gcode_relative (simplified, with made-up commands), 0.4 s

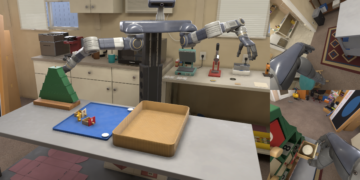R -149 -726 121, 30 -26 -92, -64 -77 1, 31, tips 16 15 124, 16 77 125, 7 45 63, -10 43 56, -22 42 50. L 366 472 336, 0 0 -100, -100 0 0, 96, tips 15 12 123, 21 -106 124, 4 -106 125, -13 -107 122, -28 -104 102. Base. Camera 1631 -737 629, -90 31 -32, 32 95 0

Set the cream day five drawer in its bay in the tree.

T1 G91 G1 X2.8 Y-1.5 Z0.2 A0.0 B0.0 C-0.5 S15.6
